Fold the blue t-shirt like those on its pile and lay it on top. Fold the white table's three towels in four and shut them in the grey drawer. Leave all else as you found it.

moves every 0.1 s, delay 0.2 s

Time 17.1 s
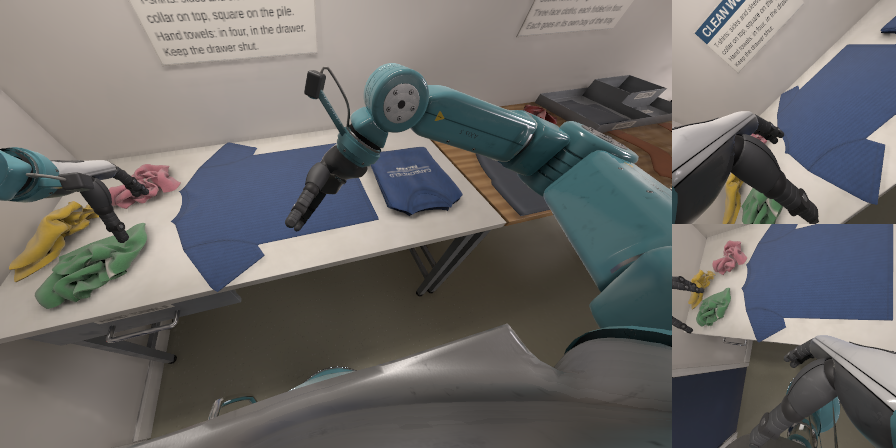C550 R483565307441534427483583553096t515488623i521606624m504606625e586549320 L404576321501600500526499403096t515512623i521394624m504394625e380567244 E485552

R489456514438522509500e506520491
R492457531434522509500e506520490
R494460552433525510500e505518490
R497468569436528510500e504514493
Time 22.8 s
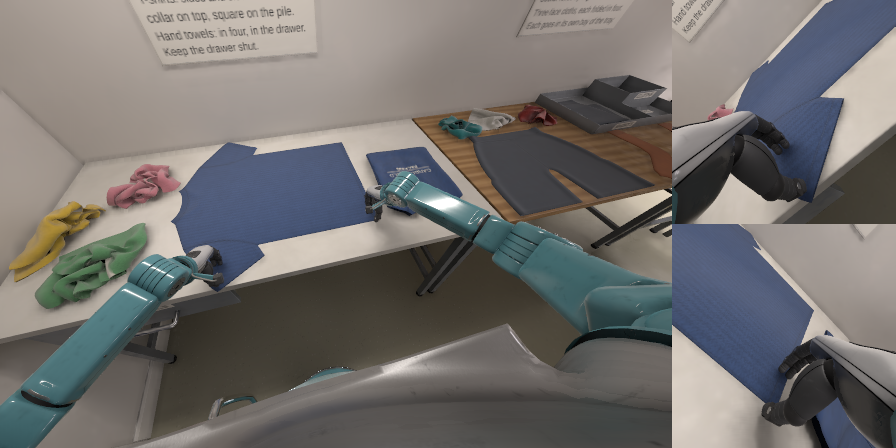C550 R531642379501600500474500596050t515514624i521579625m504580626e586582303 L416642322500600500526500403050t515486624i521421625m504420625e396592230 E485552

R500505500 L500505500
R500503500 L500504500
R500503500
R500503500500500500500
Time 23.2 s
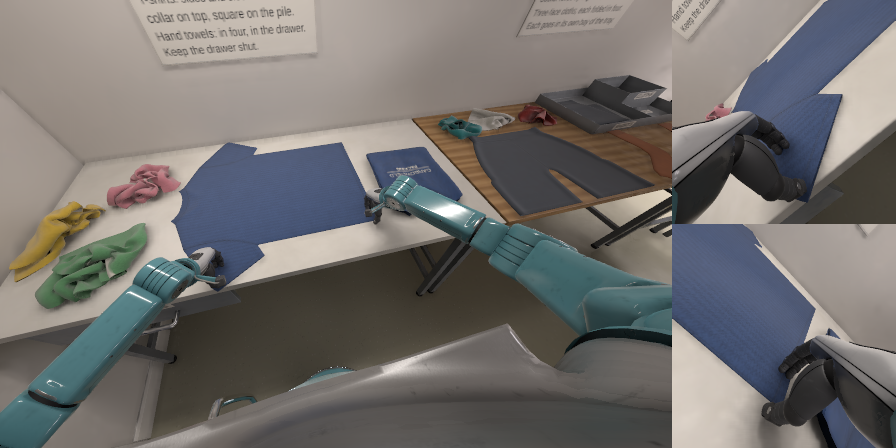C550 R531646380501600500474500596050t515514624i521579625m504579625e585583303 L416645323500600501526501403050t515486624i521421625m504421625e397593230 E485552

L500504499
hold
Lt500499500
Rt500506500i500495500m500495500 Lt500495500i500505500m500504500
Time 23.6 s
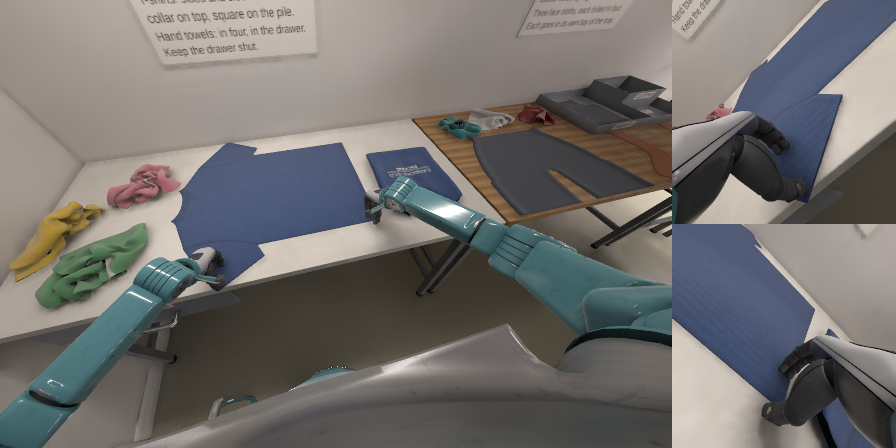C550 R531646380500600501474499596050t515514624i521579625m504579625e585583303 L416645323500600501526501403050t515486624i521421625m504421625e397593230 E485552

R500502500
Lt500495500m500504500
Rt500504500i500496500m500495500 Lt500495500i500505500m500504500
Ri500496500m500495500 Li500505500m500504500
Rt500503500i500496500 Lt500496500m500504500
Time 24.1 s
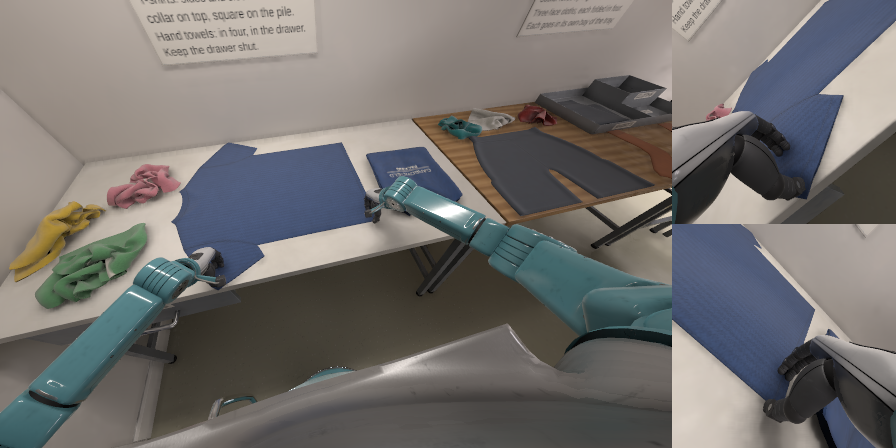C550 R531646380500600501473499596041t515519624i521575625m504575625e585583302 L416645323500600501526501403044t515483624i521424625m504424625e397593230 E485552

Rt500503500i500496500m500496500 Lt501496500i500505500m500504500
Rt500503500i500496500m500496500 Lt501496500i500505500m500504500
Rt500503500i500496500m500496500 Lt501496500i500505500m500504500
Rt500503500i500496500m500496500 Lt500495500i500505500m500504500
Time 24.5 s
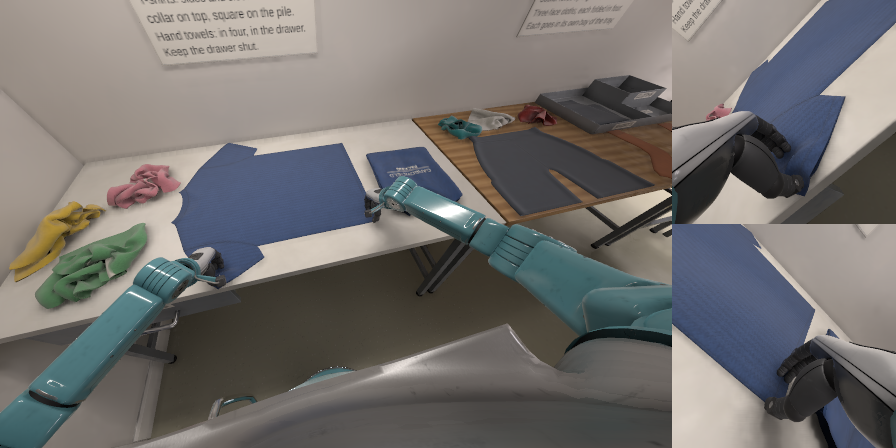C550 R531646380500600501473499596033t515522624i521571625m504570625e585583303 L416645323500600501526501403037t514480624i521428625m504428625e397593230 E485552

Rt500503500i500496500m500496500 Li500505500m500504500
Rt500504500i500496500m500496500 Lt500495500i500505500m500504500
Ri500496500m500496500 Lt500495500i500505500m500504500
Rt499504500i500496500m500496500 Lt501495500i500506500m500504500
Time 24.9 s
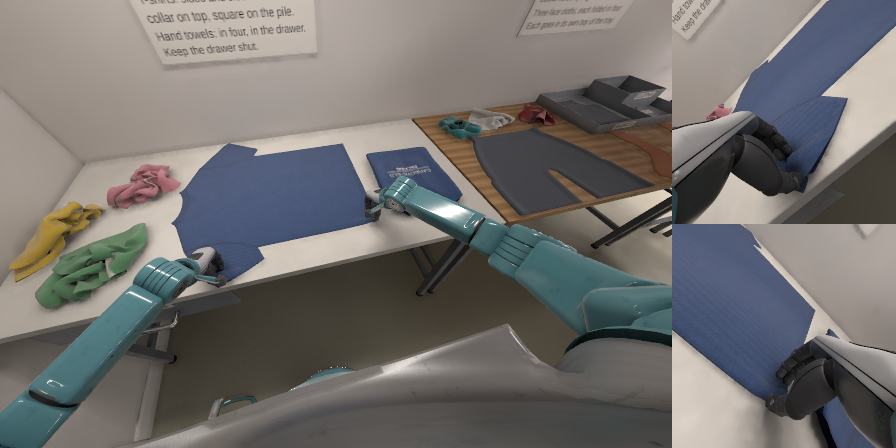C550 R531646380500600501473499596027t516525624i521567625m504567625e585583303 L416645323500600501526501403029t515476624i521433625m504432625e397593230 E485552

Rt499504500i500496500m500496500 Lt501495500i500506500m500504500
Rt500504500i500496500m500496500 Lt500495500i500506500m500504500
Rt500504500i500496500m500496500 Lt500495500i500506500m500504501
Rt500504500i500496500m500496500 Lt500495500i500506500m500504501
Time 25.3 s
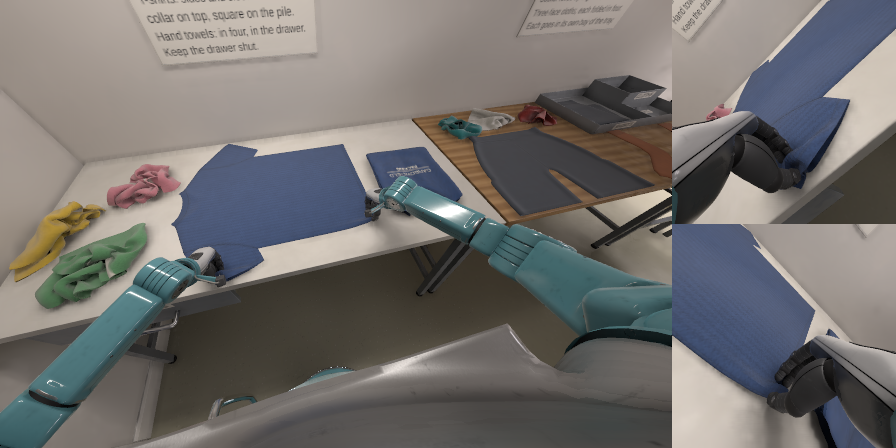C550 R531646380500600501473499596018t515529624i521562625m504562625e585583303 L416645323500600501526501403019t515471624i521438626m504437625e397593230 E485552

Rt500504500i500496500m500496500 Lt500495500i500507499m500505500
Rt500504500i500496500m500496500 Lt500495500i500507499m500506500
Rt500504500i500496500m500496500 Lt500495500i500507499m500506500
Rt500505500i500495500m500496500 Lt500494500i500506499m500505500
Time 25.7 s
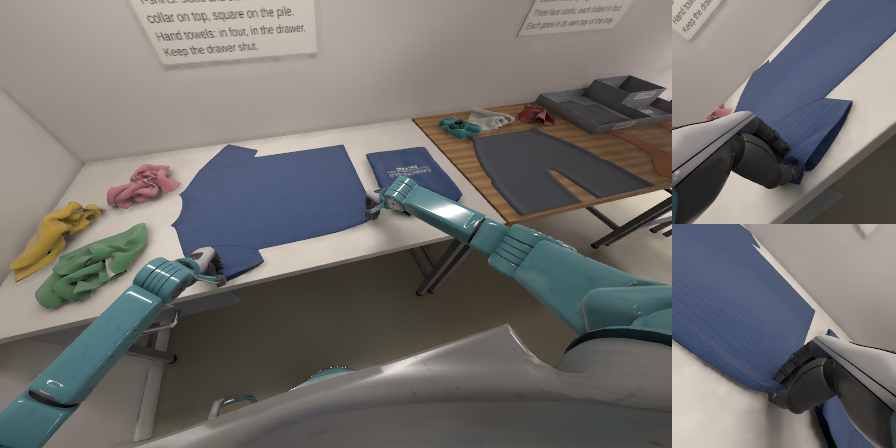C550 R531646380500600501473499596008t515534624i521557625m504557625e585583303 L416645323500600501526501403007t515466625i521445626m504442626e397593230 E485552

Rt500505500i500495500m500495500 Lt500493499i500506498m500506499
Rt500506499i500494499m500495500 Lt500497499i500503499m500506499
Rt500507500i500493499m500495500 Lt500495499m500504500
Rt501503499m500494499 Lt502481494i498512495m500505497
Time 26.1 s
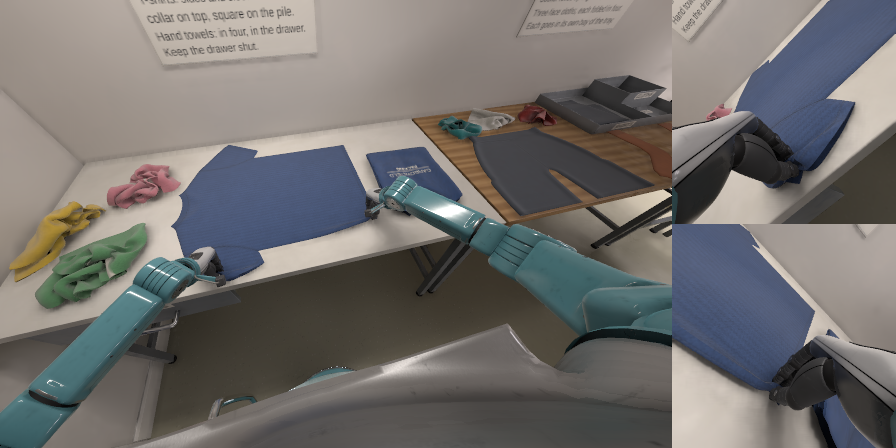C550 R531646380500600501473499596003t515536625i521554626m504554625e585583303 L416645323500600501526501403002t515464626i522448626m504447626e397593230 E485552

Rt501512496i499493497m500496498 Lt503468486i497521490m501508494
Rt503527489i498484493m501491495 Lt505458478i496528485m501512492
Rt505540481i497477488m501488493
Rt506543478i497476487m501487493 Lt505460479
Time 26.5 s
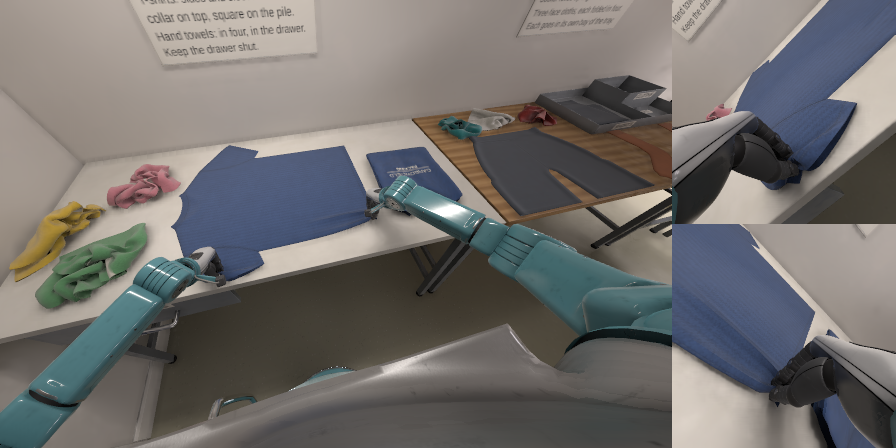C550 R531645380500600501473499596000t514535626i521549625m504550626e585583303 L416645323500600501526501403000t515463625i521448626m504449625e397593230 E485552

hold
hold
hold
hold
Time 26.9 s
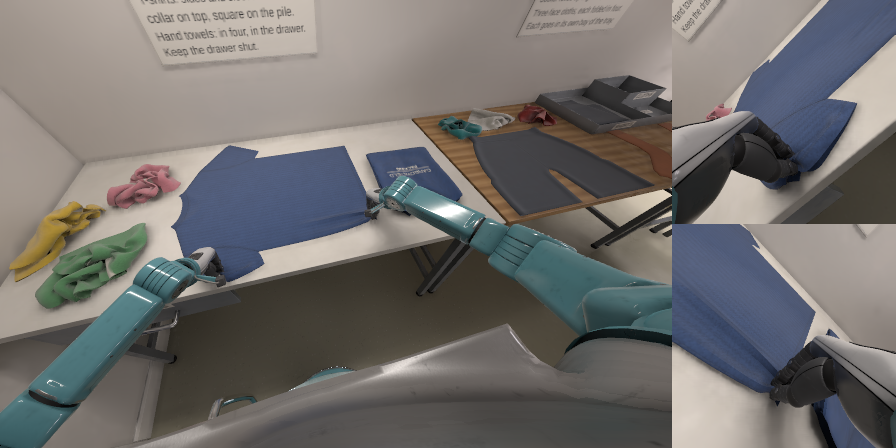C550 R531646380500600501473500596000t514537625i521549625m505549625e585583303 L416645323500600501526501403000t515461625i522448626m503451624e397593230 E485552

hold
hold
hold
hold
hold
hold
hold
L500504499
hold
R501502500
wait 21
R502498495 L501500495
R504495490 L502497489
R505493483 L504494482e492495488
R506493478 L506493478
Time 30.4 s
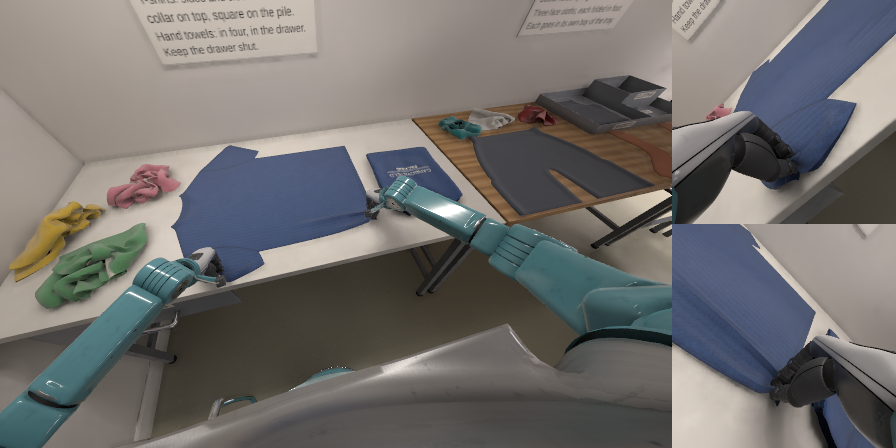C550 R531645379500600500473500596000t514537625i522549625m504549625e586583302 L416645322500600501526501403000t515460625i522448626m503451624e397593229 E485552

R506496475e520497489 L506496475
R507498475 L506498475
R507499475 L507498475
R507499475 L507499474
